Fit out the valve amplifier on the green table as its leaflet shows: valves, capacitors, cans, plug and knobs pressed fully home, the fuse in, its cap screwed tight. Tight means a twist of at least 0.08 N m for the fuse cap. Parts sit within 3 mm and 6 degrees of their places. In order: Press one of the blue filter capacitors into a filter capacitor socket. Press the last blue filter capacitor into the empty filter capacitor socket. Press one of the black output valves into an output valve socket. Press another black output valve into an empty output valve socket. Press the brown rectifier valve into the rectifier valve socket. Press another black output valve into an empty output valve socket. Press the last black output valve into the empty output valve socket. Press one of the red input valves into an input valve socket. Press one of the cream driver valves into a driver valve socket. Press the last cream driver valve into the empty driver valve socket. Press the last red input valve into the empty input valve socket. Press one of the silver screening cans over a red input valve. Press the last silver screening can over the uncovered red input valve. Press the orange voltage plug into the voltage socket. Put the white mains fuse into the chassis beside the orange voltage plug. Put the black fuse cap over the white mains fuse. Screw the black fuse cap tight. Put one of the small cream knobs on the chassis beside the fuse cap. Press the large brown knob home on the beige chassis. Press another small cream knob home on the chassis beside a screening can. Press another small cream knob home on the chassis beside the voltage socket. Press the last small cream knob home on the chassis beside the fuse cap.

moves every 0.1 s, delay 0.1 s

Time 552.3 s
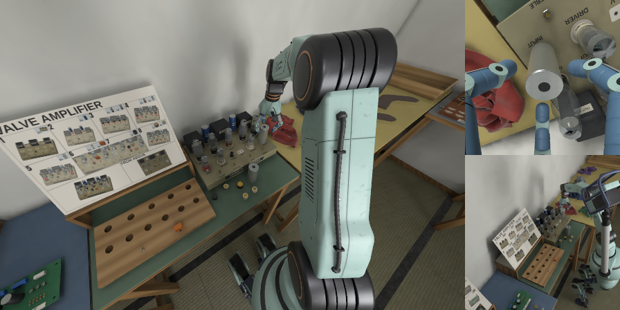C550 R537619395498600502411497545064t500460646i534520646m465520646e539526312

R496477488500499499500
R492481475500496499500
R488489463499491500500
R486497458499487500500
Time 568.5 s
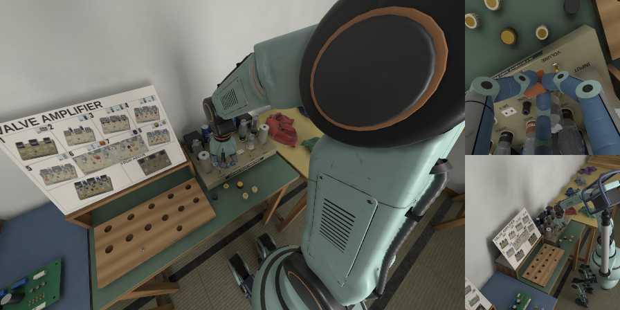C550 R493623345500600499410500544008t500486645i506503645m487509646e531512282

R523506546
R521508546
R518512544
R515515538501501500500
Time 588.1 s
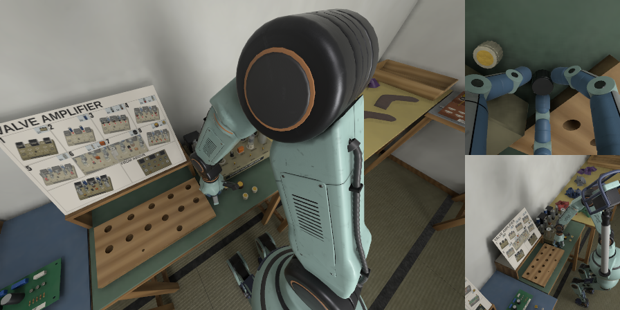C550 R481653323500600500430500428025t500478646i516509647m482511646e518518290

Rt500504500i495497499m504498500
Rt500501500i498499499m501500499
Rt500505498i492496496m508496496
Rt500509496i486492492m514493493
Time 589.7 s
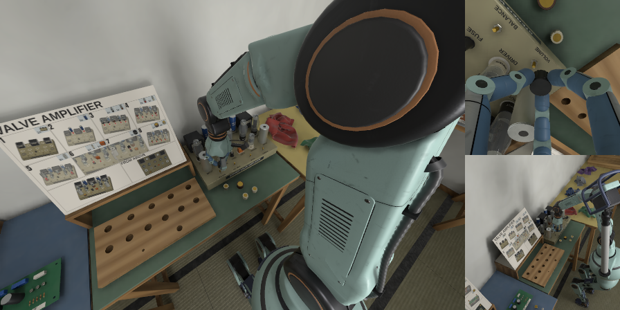C550 R488621344500600500439499421019t500481646i513507646m484509646e530512283

R517488544500491500500
R517497544501492499500
R515506541501494499500
R511518530
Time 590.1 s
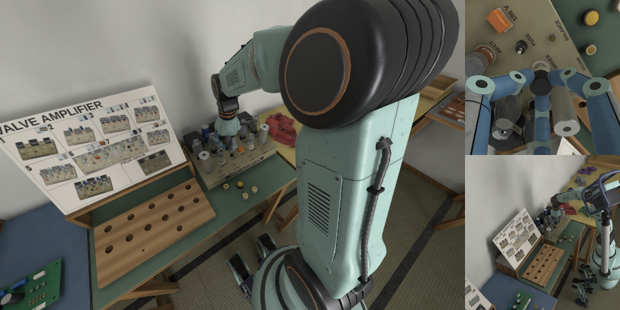C550 R496617363500600499450500413019t500481646i513507646m484509646e528515291

R507527518501499500500
R503526507
R500519501
R500510499500500500500
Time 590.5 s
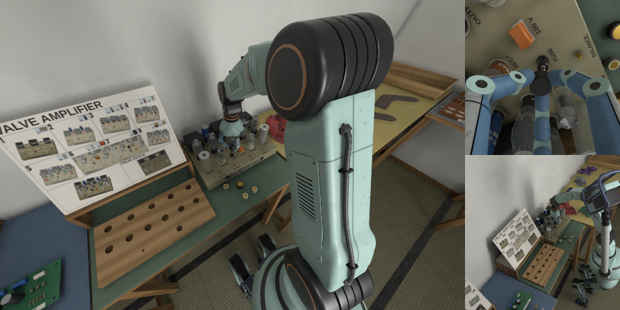C550 R498627370500600500451500413019t500481646i513507646m484509646e526520300

hold
R500500500
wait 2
R499502499500502500500
R499504498500504501500
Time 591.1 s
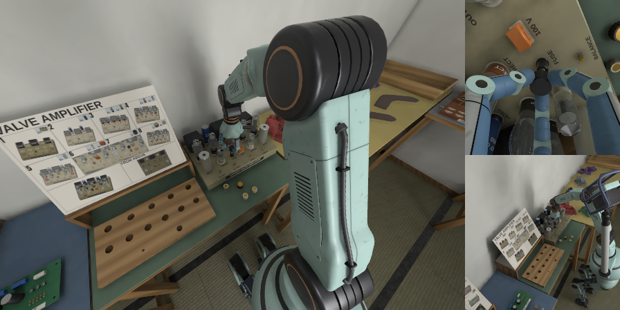C550 R498629370500600500452500413019t500481646i513507646m484509646e526521301

R499505498
R500505500500501500500
R500506500
R500506500
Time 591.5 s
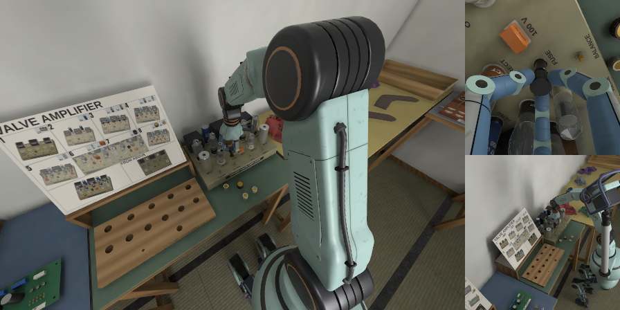C550 R498631370499600499448499414019t500481646i513507646m484509646e525521302

R500506500
R500506500
R500505500
R500500500
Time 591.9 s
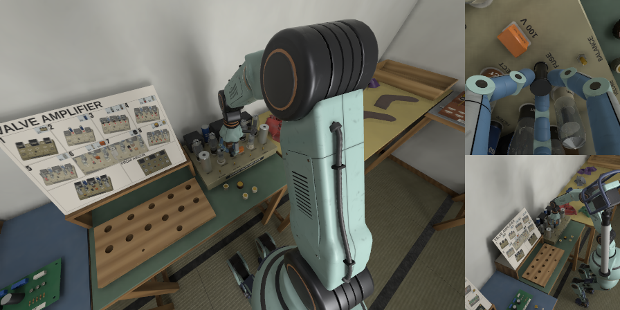C550 R498633370500600500448500414018t500482646i513508646m484509646e525522303

hold
hold
hold
hold
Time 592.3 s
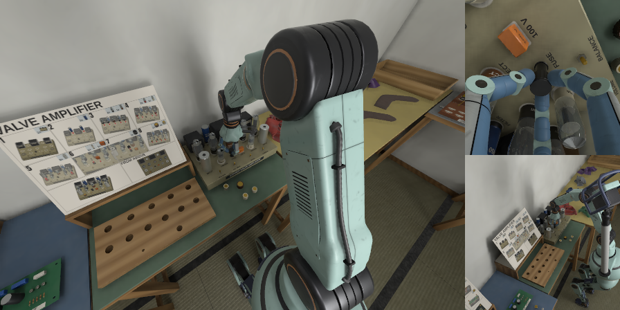C550 R498633370500600500448499414019t500482645i513508646m484509646e525522303

Ri485491492
R500498500
R500491500
R500487500
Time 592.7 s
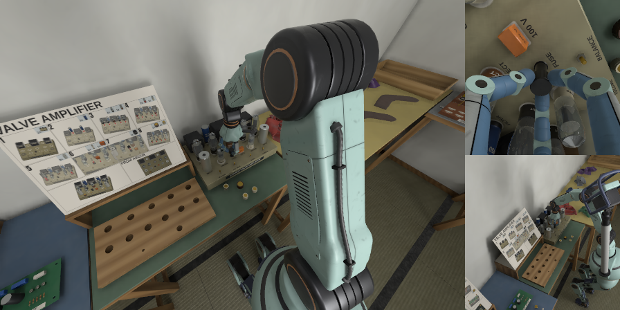C550 R498632369500600499448499414019t500482645i513508646m484509646e525522303

hold
R500497500
hold
R500500500
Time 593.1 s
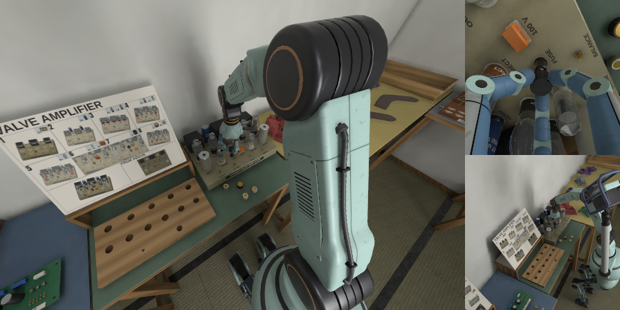C550 R498629369500600500448499414019t500482645i513508646m484509646e526521301

hold
R501501500
R502502500
R502504500
R501505500
R500506500
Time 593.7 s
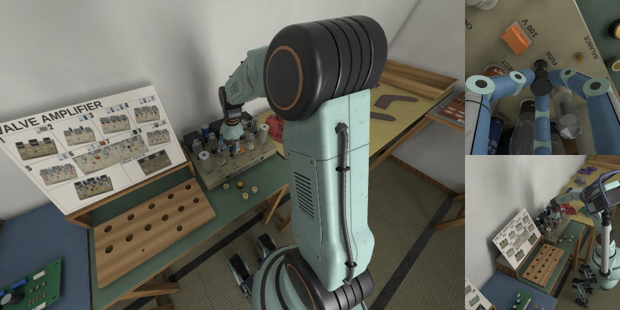C550 R498630370500600500448499414019t500482645i513508646m484509646e526521302

R500506500
R500506500
R500506500
R500505500
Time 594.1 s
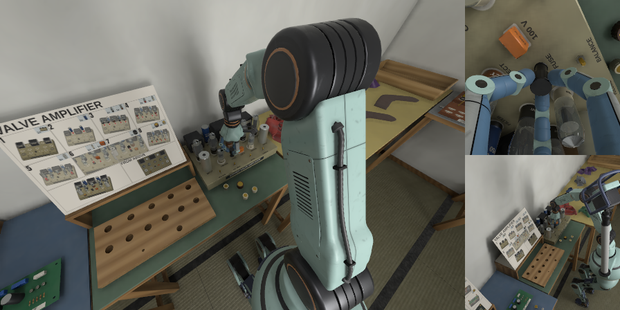C550 R498633370500600500448499414019t500482645i513508646m484509646e525522303

hold
hold
R500500500
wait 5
R499500500501517500500t500510496i486491492m515492492
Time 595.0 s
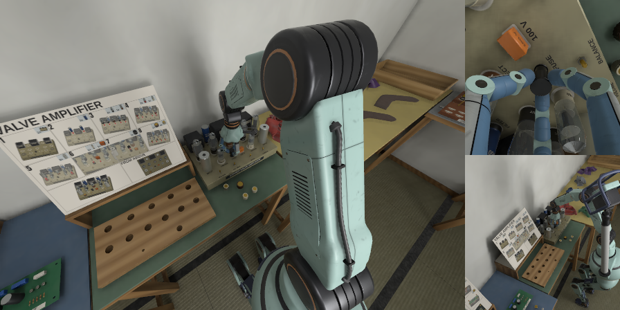C550 R498634370500600500448499414019t500482645i513508646m484509646e525522303

R499500500501535499500t500509496i487492493m514493493
R499500500500541499500t500508496i488493493m513493493
R499500500500541500500i488493494m512493494
R499500500500541500500t500508497i488494494m512494494
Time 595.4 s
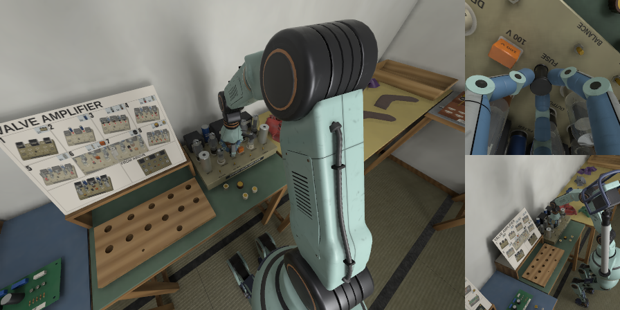C550 R498634370500600500418500442019t500481646i514507647m484509646e525522303

R499500501500539500500m511494494
R499500501500525500500
Rm510494495
Ri489495494
